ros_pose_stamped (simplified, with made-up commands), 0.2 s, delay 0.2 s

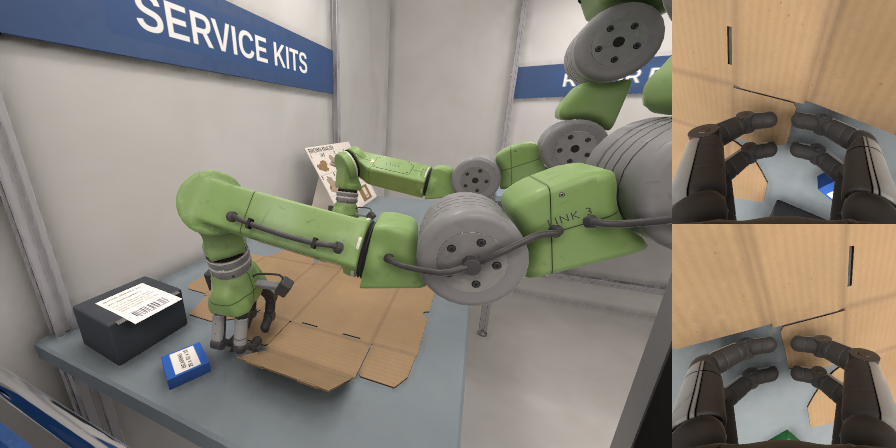R 585 -164 860, 5 21 -98, 16 96 21, 13, tips 18 -14 130, 18 15 131, -18 15 131, -18 -14 130. L 583 211 865, 4 -21 -98, -17 96 -22, 13, tips 18 14 131, 18 -15 131, -18 -15 131, -18 15 131. Base. Camera 266 547 1207, 40 -86 -31, -91 -42 -2
right_pose: {position: {x: 0.5853, y: -0.1641, z: 0.8601}, orientation: {x: 0.082, y: 0.991, z: 0.105, w: 0.016}}
right_gripper: {position: 0.0128}
right_thumb: {thumb_x: 0.0183, thumb_y: -0.0141, thumb_z: 0.1299}
right_index: {index_x: 0.0184, index_y: 0.0146, index_z: 0.1306}
right_middle: {middle_x: -0.0184, middle_y: 0.0146, middle_z: 0.1306}
right_ring: {ring_x: -0.0184, ring_y: -0.0141, ring_z: 0.1303}
left_pose: {position: {x: 0.5827, y: 0.2107, z: 0.8653}, orientation: {x: -0.085, y: 0.990, z: -0.108, w: 0.012}}
left_gripper: {position: 0.0128}
left_thumb: {thumb_x: 0.0183, thumb_y: 0.0143, thumb_z: 0.1307}
left_index: {index_x: 0.0184, index_y: -0.0145, index_z: 0.1306}
left_middle: {middle_x: -0.0184, middle_y: -0.0146, middle_z: 0.1306}
left_ring: {ring_x: -0.0184, ring_y: 0.0147, ring_z: 0.1308}
base: {forward: 0.0000, left: 0.0000, turn_left: 0.000}

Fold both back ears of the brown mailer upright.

right_pose: {position: {x: 0.5839, y: -0.1511, z: 0.8573}, orientation: {x: 0.080, y: 0.991, z: 0.105, w: 0.013}}
right_gripper: {position: 0.0131}
right_thumb: {thumb_x: 0.0183, thumb_y: -0.0140, thumb_z: 0.1307}
right_index: {index_x: 0.0184, index_y: 0.0146, index_z: 0.1305}
right_middle: {middle_x: -0.0184, middle_y: 0.0146, middle_z: 0.1305}
right_ring: {ring_x: -0.0184, ring_y: -0.0143, ring_z: 0.1302}
left_pose: {position: {x: 0.5811, y: 0.2093, z: 0.8579}, orientation: {x: -0.085, y: 0.991, z: -0.108, w: 0.012}}
left_gripper: {position: 0.0126}
left_thumb: {thumb_x: 0.0183, thumb_y: 0.0141, thumb_z: 0.1308}
left_index: {index_x: 0.0184, index_y: -0.0148, index_z: 0.1307}
left_middle: {middle_x: -0.0184, middle_y: -0.0148, middle_z: 0.1307}
left_ring: {ring_x: -0.0184, ring_y: 0.0145, ring_z: 0.1306}
base: {forward: 0.0001, left: -0.0001, turn_left: 0.000}
